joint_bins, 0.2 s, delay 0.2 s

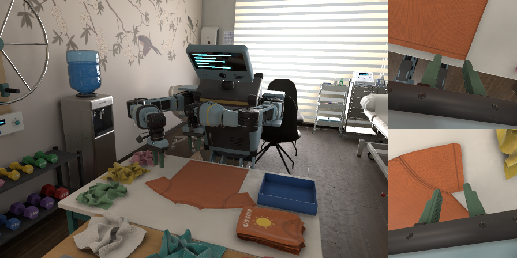R joints 117 42 -87 96 88 -88 82, 549 -206 890, 4 6 -100, -47 -88 -7, 38. L joints 120 -9 -90 102 95 -90 112, 296 -123 899, -8 3 -100, 1 -100 -3, 38. Torso joints 371. Base. Camera 1624 369 1420, -90 -34 -28, -36 93 2

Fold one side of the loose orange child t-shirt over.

120 128 127 125 122 136 130 88 119 121 119 121 119 134 128 87 128 128 128 128
